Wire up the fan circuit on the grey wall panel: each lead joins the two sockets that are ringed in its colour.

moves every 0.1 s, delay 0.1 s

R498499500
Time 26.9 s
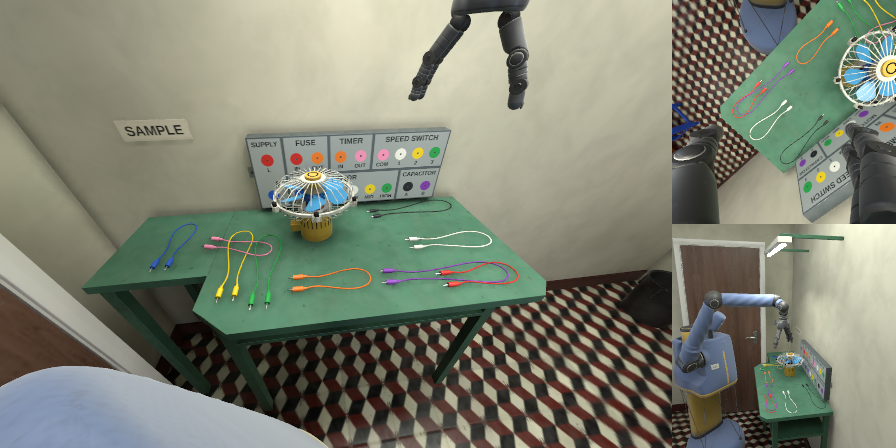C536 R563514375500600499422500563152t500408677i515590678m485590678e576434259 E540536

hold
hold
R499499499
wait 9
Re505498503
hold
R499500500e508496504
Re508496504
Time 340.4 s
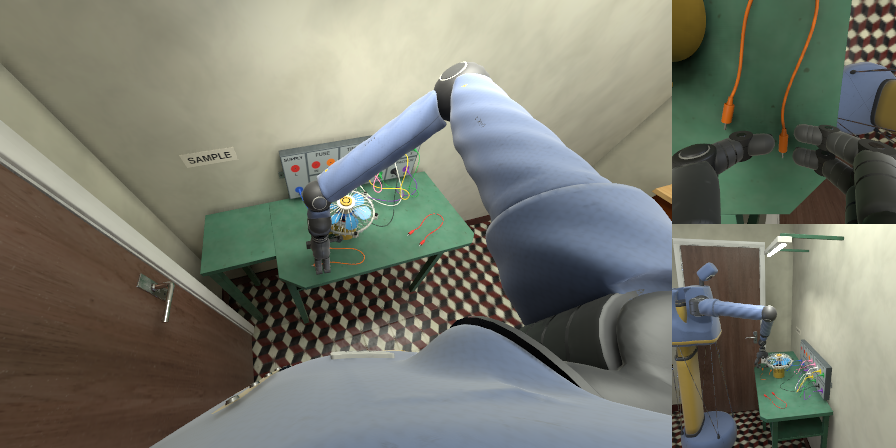C553 R486706356495600499522500402021t500477659i515521660m485522661e573557386 E488553

R499512499e505518498
R499509499e509521497
R500505499e510518497
R500502499e507510498
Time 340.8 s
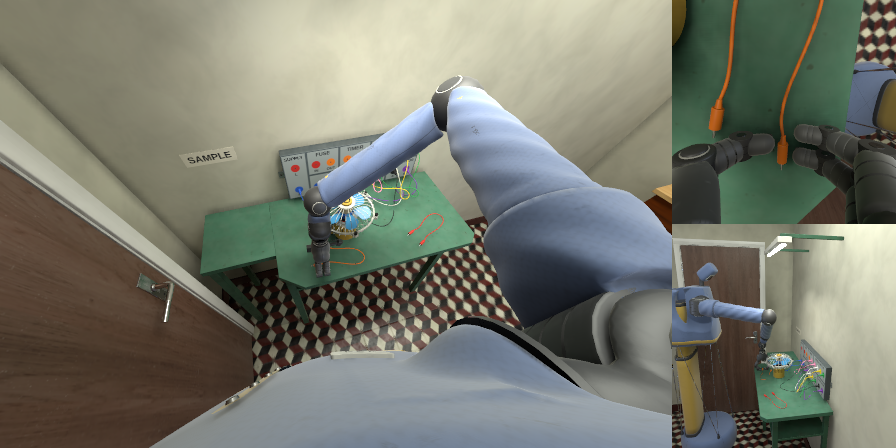C553 R486712355496600499522500402021t500477659i515521660m485522661e575565385 E488553

R499500499501501500500
hold
hold
Rt500504500i500497501m500495500
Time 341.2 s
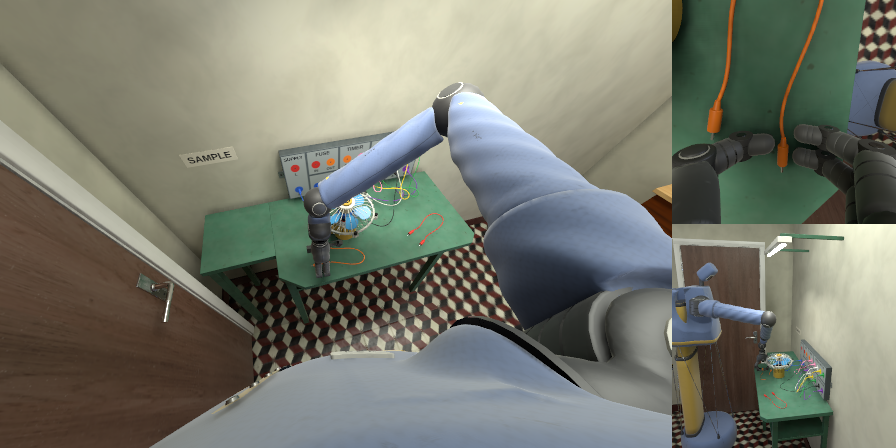C553 R486712355496600499521500402021t500477659i515520659m485521660e575566385 E488553

Ri500496501
Rt500504500i500496501m500494500
Rt500504500i500495501m500494500
Ri500495500m500494500
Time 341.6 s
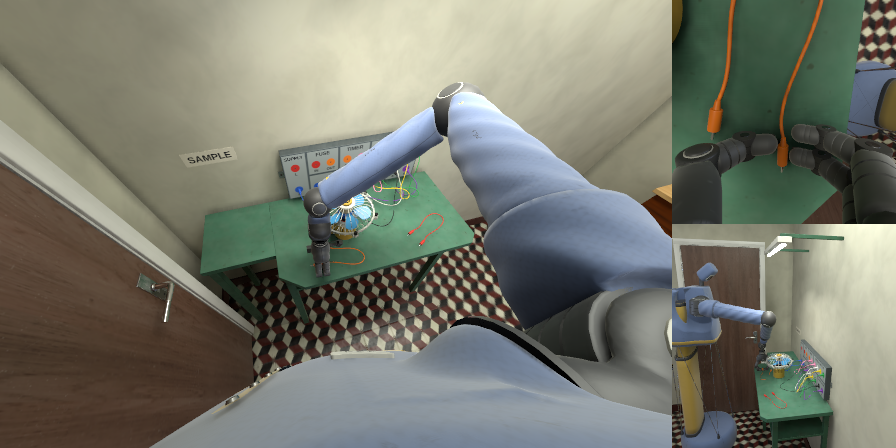C553 R486712355496600499521500402012t500482659i515517660m485516661e575566385 E488553

Rt500504500i500495500m500494500
Rt500499499i500495500m500500499
Ri500495500
Rt500498500i500495500
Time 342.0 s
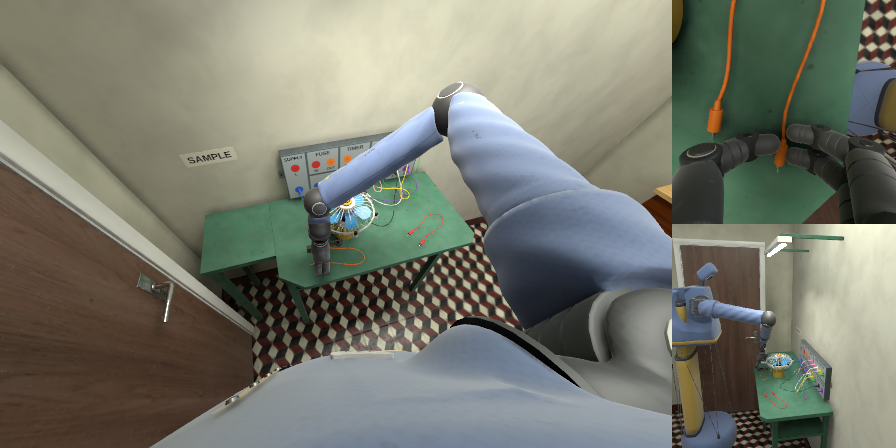C553 R486712355496600499521500402006t500483659i515510660m485513661e575566385 E488553

Rt500505498i500498499m500494498
Rt500511495i500496497m500490496
Rt500514493i500493495m500488495
Rt500513493m500488494
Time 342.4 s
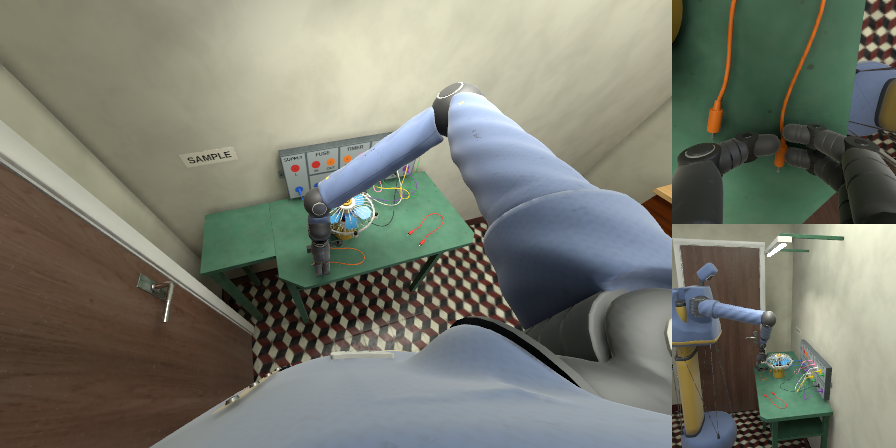C553 R486712355496600499521500402002t500485658i515508659m485511660e575566385 E488553

Rt500509495i500495497m500490496
Rt500505497i500498499m500493497
hold
Rm500493497
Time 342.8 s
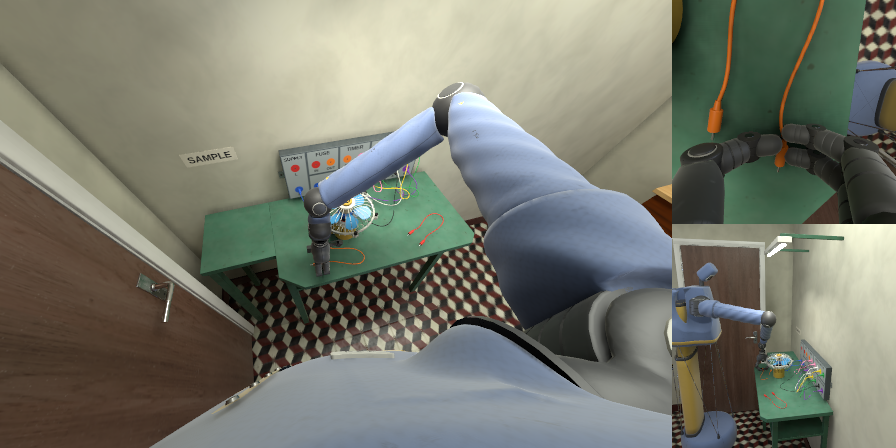C553 R486712355495600499521500402001t500486658i515507659m485512660e575566385 E488553

Rt500506498
hold
hold
Rt500507496i500496498m500491496
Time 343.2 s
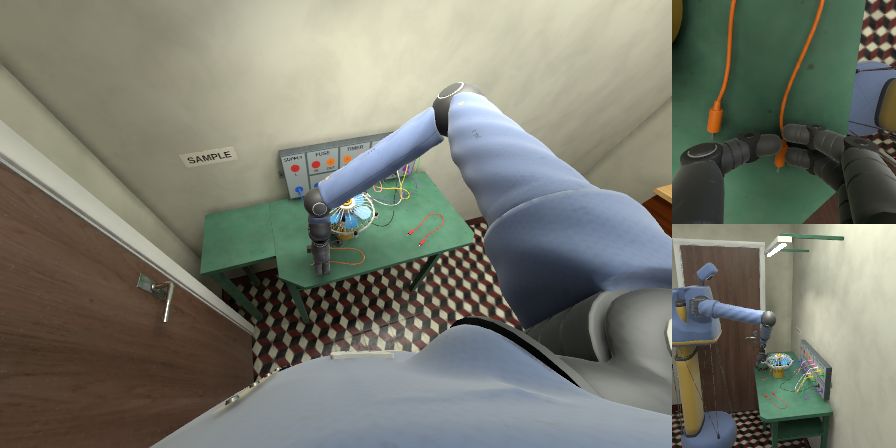C553 R486712355495600499521500402001t500486658i515507659m485512660e575566385 E488553

R500500499t500506497i500497498m500492497
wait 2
R490494496t500508495i500495497m500490495
R481485494t500510495i500494497m500489495
R479469495t500511494i500493496m500488494
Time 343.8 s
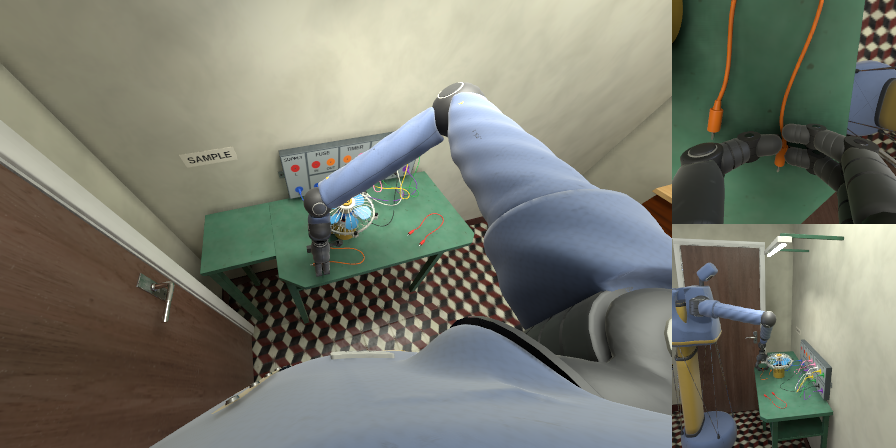C553 R483711354495600499521500402001t500486658i515507659m485512661e572565385 E488553

R481453499500503500500t500508496i500496498m500491496e491470503
R481440510500514499500t500507496i500497498e494461503
R478433522500525499500t500508496i500496498m500490496
R475431529499532499500t500509495i500495497m500489495
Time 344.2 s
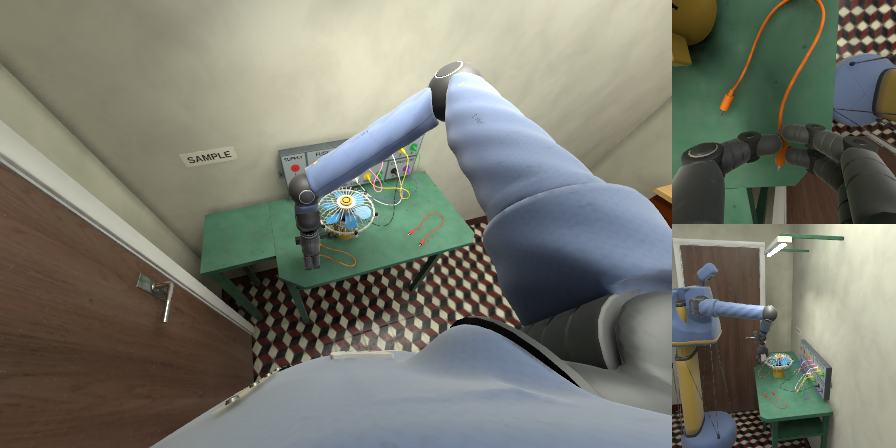C553 R475690357496600500508501400000t500486659i515506659m485512661e569550386 E488553

R473432532499535498500t500511494i500494496m500488494e492461500
R474431531499535498500t500512492i500493495m500487493e487459498
R475429528500534499500t500513492i500492495m500486493e491460497
R478427523500532499500e493461495
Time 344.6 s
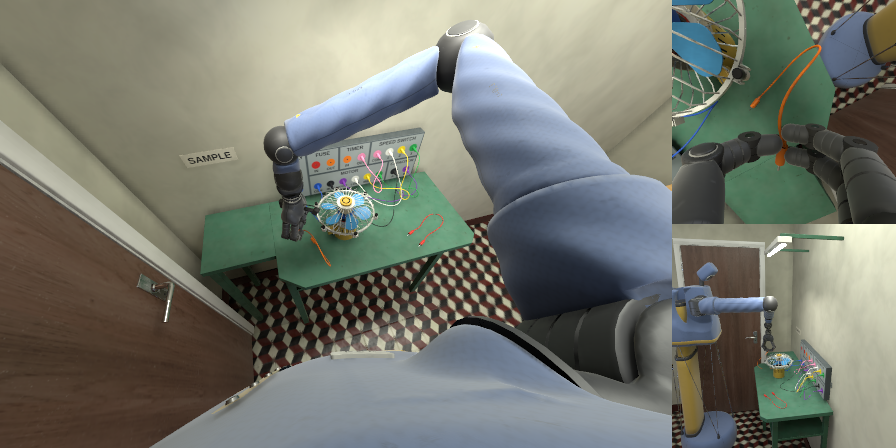C553 R465661370498600501459500409000t500487659i515506659m485512661e565533385 E488553

R481424521500530500500e496461494
R485425517500528500500e498463493
R488425514501525500500e499462492
R490434509501521500500e497465491
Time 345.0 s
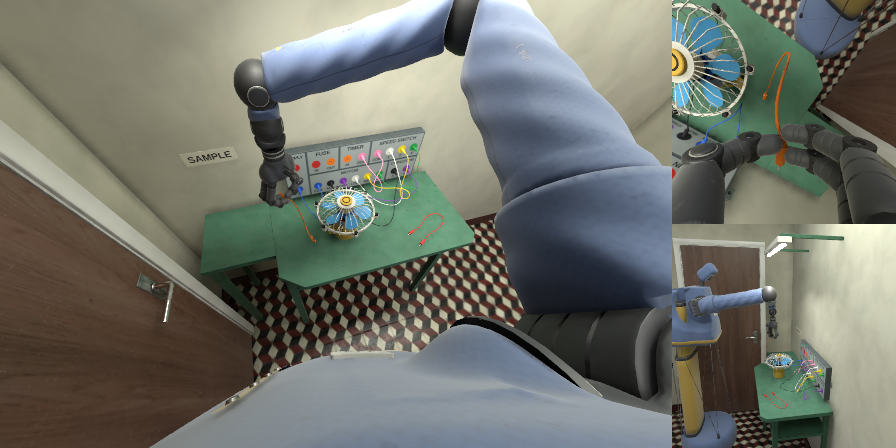C553 R458633378498600502427499431000t500487659i515505659m485511661e564519383 E488553

R492444506501516500500e497462489
R494457504501512500500e496460487
R496468503500509500500e495461486
R495480506500506500500e494467487
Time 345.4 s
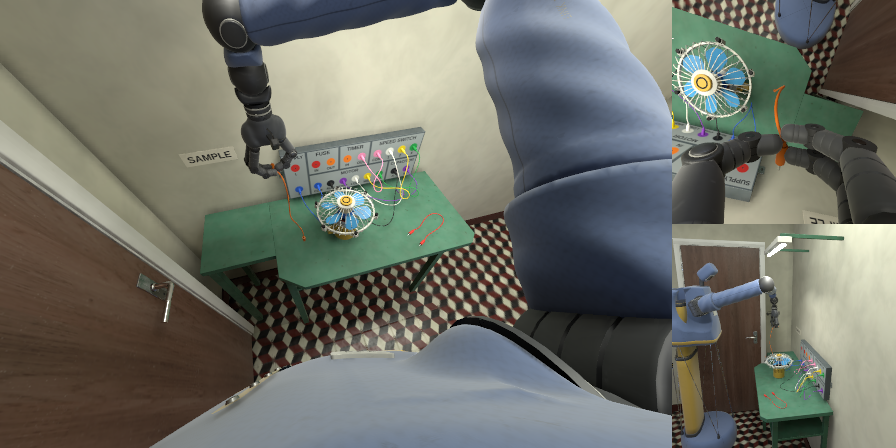C553 R455609382498600504412500452000t500487659i515505659m485511661e563502378 E488553

R494487510500503500500i500493496e492473489
R493494516t500509495i500496498m500489495e489479491
R491497521t500506496i500498499m500491496e488488495
R490499525t500507496e487499499
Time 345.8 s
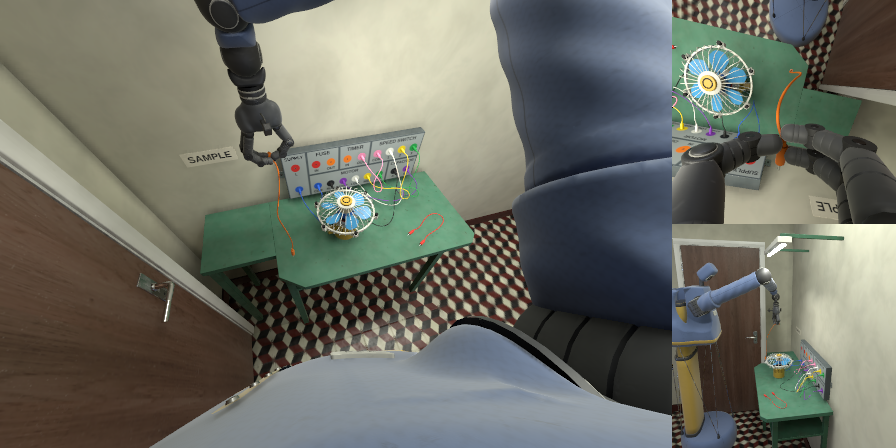C553 R453603387498600504409500458000t500486659i515506659m485512661e559489373 E488553

R489499529e486505502
R487499531e483507503
R487498531i500496498e481506502
R487499531e480507502
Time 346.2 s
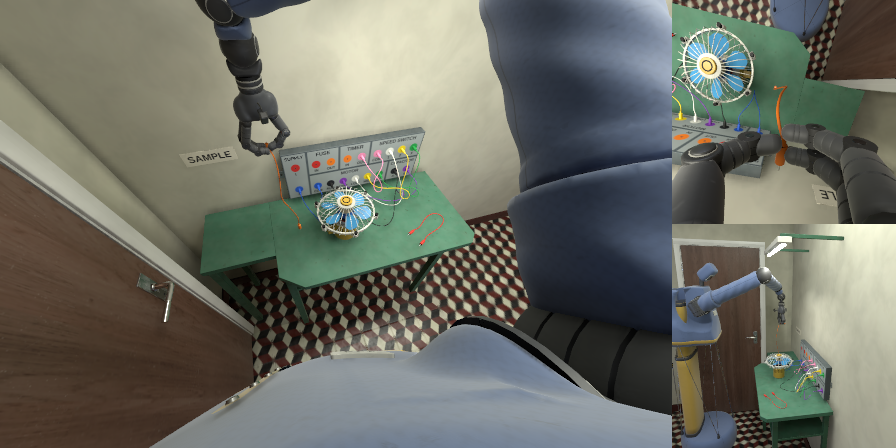C553 R447603401498600503409500458000t500486659i515506659m485512662e551489372 E488553

R487499531i500497498e479507502
R487499532t500508495i500496497m500490495
R487499532t500508496i500496498
R488499529t500509495i500495497
